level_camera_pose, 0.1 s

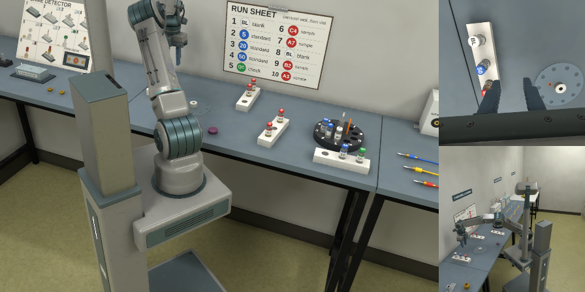R -159 661 1537, 1 100 -1, 93 -1 -37, 35. Base. Camera 1651, 3 57 82, 100 -5 0
R460665634501600499593499463035 B500500500

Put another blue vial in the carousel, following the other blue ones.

R450671640500600500593500463035
